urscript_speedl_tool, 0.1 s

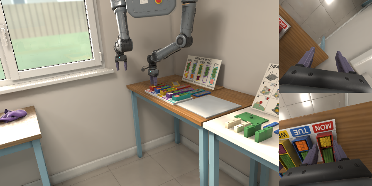R 73 529 1907, 0 100 0, -46 0 89, 47. L -193 406 2031, 0 100 0, -92 0 39, 66. Base. Camera 1400, -3 30 95, 100 9 0

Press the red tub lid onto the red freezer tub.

speedl(in_tool([-0.205, -0.071, -0.049, 0.00, 0.00, 0.00]), a=5) # right
rq_move(127) # right
speedl(in_tool([0.000, 0.000, 0.000, 0.00, 0.00, 0.00]), a=5) # left
rq_move(75) # left
set_base([0.000, 0.000, 0.00])
